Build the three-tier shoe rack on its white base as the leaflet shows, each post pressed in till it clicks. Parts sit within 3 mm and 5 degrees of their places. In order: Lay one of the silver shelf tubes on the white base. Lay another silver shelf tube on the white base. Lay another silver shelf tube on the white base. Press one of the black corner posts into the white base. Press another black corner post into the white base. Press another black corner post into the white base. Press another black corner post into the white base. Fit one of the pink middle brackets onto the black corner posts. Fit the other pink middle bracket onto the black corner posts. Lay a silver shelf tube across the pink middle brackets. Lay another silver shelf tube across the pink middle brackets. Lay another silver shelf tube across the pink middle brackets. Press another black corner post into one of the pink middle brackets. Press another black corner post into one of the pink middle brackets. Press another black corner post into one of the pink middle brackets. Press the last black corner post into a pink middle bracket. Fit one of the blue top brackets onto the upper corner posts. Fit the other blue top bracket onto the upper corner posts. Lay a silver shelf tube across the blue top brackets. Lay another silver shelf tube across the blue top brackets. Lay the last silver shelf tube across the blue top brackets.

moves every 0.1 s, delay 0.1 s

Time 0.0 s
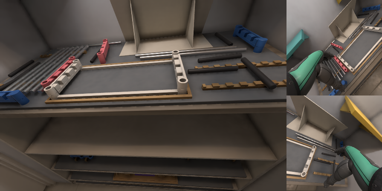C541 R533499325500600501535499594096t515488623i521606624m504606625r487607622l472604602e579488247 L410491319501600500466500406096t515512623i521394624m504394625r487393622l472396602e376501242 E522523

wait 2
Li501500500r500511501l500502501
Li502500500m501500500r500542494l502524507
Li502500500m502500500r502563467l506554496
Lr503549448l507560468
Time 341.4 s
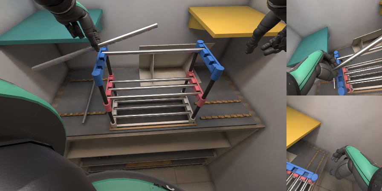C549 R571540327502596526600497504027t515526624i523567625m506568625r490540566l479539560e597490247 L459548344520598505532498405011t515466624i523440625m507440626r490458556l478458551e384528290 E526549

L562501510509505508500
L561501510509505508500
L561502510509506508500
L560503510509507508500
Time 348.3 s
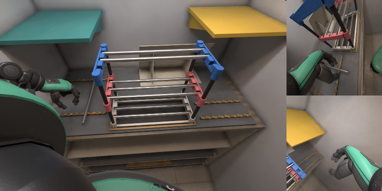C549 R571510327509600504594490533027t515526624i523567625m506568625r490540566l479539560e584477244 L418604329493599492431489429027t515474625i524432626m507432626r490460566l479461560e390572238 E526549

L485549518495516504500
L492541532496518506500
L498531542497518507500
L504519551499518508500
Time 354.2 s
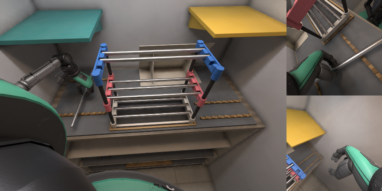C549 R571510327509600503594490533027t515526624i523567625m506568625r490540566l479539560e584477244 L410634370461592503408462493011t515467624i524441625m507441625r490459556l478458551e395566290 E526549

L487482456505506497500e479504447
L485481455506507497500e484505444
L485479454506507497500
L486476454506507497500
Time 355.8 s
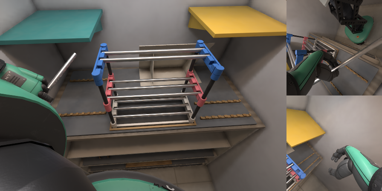C549 R571510327509600503594490533027t515526624i523567625m506568625r490540566l479539560e584477244 L410578316476588541410464525011t515467624i524441625m507441625r490457556l478458551e388566235 E526549

L530460502500514503500
L534463505500514504500
L537467508500514504500
L540471509500514504500
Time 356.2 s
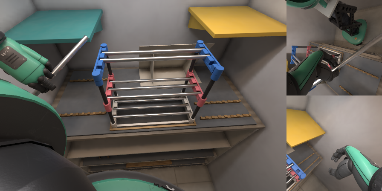C549 R571510327509600503594490533027t515526624i523567625m506568625r490540566l479539560e584477244 L423562318481587546419460542011t516466624i523440626m507441625r490457556l478458551e381559250 E526549

L542476510499514504500
L543479512499513504500
L544482513499512504500t501486495i499509497
L545486513500512505500
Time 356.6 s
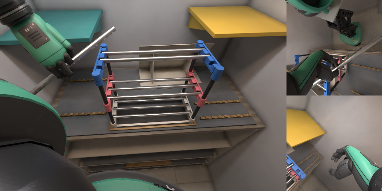C549 R571510327509600503594490533027t515526624i523567625m506568625r490540566l479539560e584477244 L440553323485586548431456557011t516466624i523440626m507441625r490457556l478458551e379545271 E526549

L546489513501512505500
L546491513501511504500
L545493513501510504500
L546495512501511505500
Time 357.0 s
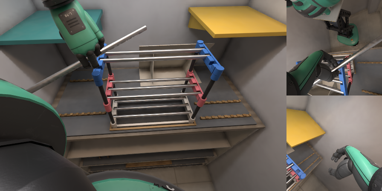C549 R571510327509600503594490533027t515526624i523567625m506568625r490540566l479539560e584477244 L459549328486585550444452567011t516466624i524441625m507441625r490457556l478458551e384528290 E526549

L547497512501512506500
L549498512501513506500e541457530
L551499511501514506500e547460528
L553501511501515506500
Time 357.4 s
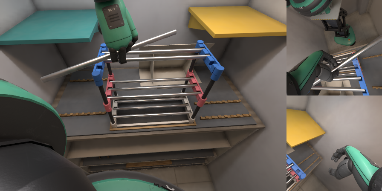C549 R571510327509600503594490533027t515526624i523567625m506568625r490540566l479539560e584477244 L478548334487584553461447575011t516466624i524441625m507441625r490457556l478458551e398511304 E526549

L554504511500516505500
L552507513500517505500e557474517
L550509514500517505500
L540511513500514503500
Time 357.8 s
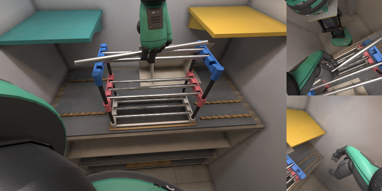C549 R571510327509600503594490533027t515526624i523567625m506568625r490540566l479539560e584477244 L500550339492583554483445582011t516466624i524441625m507441625r490457556l478458551e420498314 E526549

L522513507500508501500
L505510503
L498505500
Lt500486495
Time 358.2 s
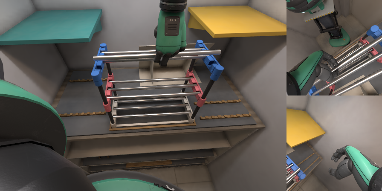C549 R571510327509600503594490533027t515526624i523567625m506568625r490540566l479539560e584477244 L508554341495583555492445583011t516466624i524441625m507441625r490457556l478458551e432496317 E526549

L499500500
hold
hold
hold
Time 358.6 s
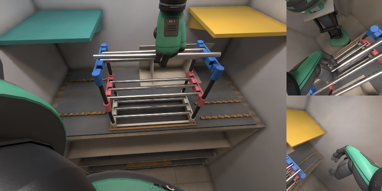C549 R571510327509600503594490533027t515526624i523567625m506568625r490540566l479539560e584477244 L508555341496583555492445583011t515467624i524441625m507441625r490457556l478458551e432496318 E526549

L501506500500499499500
L502512501500498497500
L501513501500498497500
L501509500500499497500
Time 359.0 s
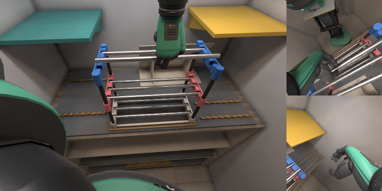C549 R571510327509600503594490533027t515526624i523567625m506568625r490540566l479539560e584477244 L508557342496583555490445583011t515467624i524441625m507441625r490457556l478458551e431497318 E526549

L500507499501500497500
L499507499
L498506499
L497506499
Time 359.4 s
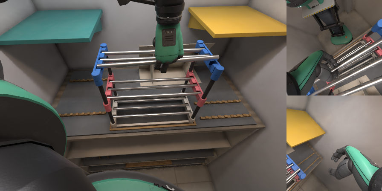C549 R571510327509600503594490533027t515526624i523567625m506568625r490540566l479539560e584477244 L508561342499583556487444582011t515467624i524441625m507441625r490457556l478458551e429499318 E526549

L498505500499500501500t502486496
L499505500499500502500
L501505500500500503500
L501505499
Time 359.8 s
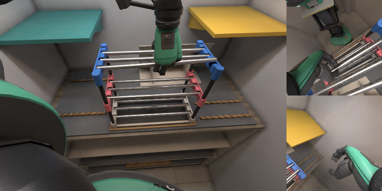C549 R571510327509600503594490533027t515526624i523567625m506568625r490540566l479539560e584477244 L508563342497583555488445583011t515467624i524441625m507441625r490457556l478458551e430499319 E526549

L501503500500500501500
hold
hold
hold
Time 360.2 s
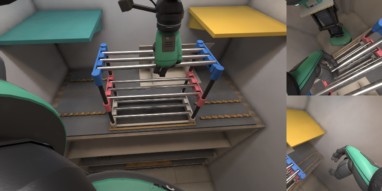C549 R571510327509600503594490533027t515526624i523567625m506568625r490540566l479539560e584477244 L508565342496583555489445583011t515467624i524441625m507441625r490457556l478458551e431500319 E526549

hold
L500501499t502489497i499506498m499505498
L500502499t501496499i500502499m500502499
L500502500t500501500i500499500m500499500
L500498499t500501500i500499500m500499500
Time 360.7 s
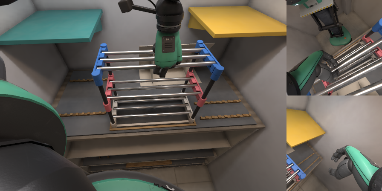C549 R571510327509600503594490533027t515526624i523567625m506568625r490540566l479539560e584477244 L508565341496583555489445583012t515468624i524441625m507440625r490457556l478458551e431500319 E526549

L501486495t500502500i500498500m500498500
L500472489t500502500i500498500m500498500
L494463483t500505500i500494500m500494500r500501501l500501501
L486464479t500510500i500489500m500489500r500501502
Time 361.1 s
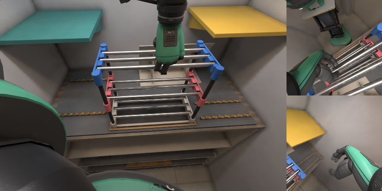C549 R571510327509600503594490533027t515526624i523567625m506568625r490540566l479539560e584477244 L508558339496583555489445583018t515470624i524438625m507437626r490457556l478458551e430498318 E526549

L471477480t500513500i500486500m500487500r500502506l501502505
L457492483t500509500r500501504l501501504
L449500485e452518486
L448501485r500502503l501501503e452524484
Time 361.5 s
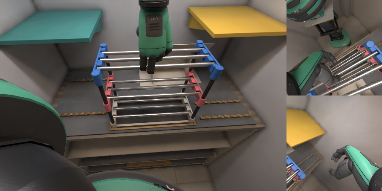C549 R571510327509600503594490533027t515526624i523567625m506568625r490540566l479539560e584477244 L495550331497583556489444582044t515482624i524424625m507424626r490459561l479460555e419496313 E526549

L449499485r500502503
L452498486r500501503l500501502
L459498487l500500501
L467498490r500499502l500500501
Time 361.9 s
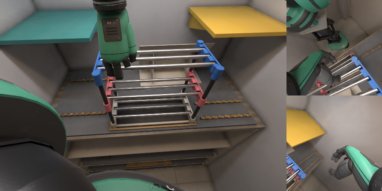C549 R571510327509600503594490533027t515526624i523567625m506568625r490540566l479539560e584477244 L476550325497583556489444582045t515483624i524423625m507423626r491461564l479462558e400506304 E526549

L481499494
Ll500499501
L500500501
hold
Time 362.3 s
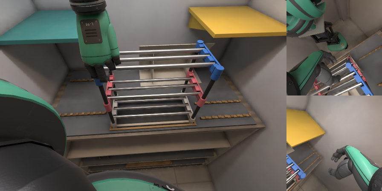C549 R571510327509600503594490533027t515526624i523567625m506568625r490540566l479539560e585477244 L469549322496583556489444582045t515483624i524423625m507423626r491460566l479461559e393513300 E526549

hold
hold
hold
hold
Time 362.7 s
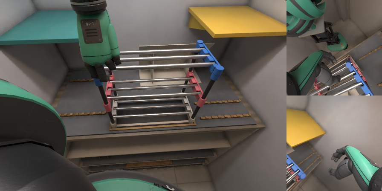C549 R571510327509600503594490533027t515526624i523567625m506568625r490540566l479539560e584477244 L469549323496583555489445582045t515483624i524423625m507423626r491460566l479461560e393512300 E526549

hold
L500500500
hold
hold
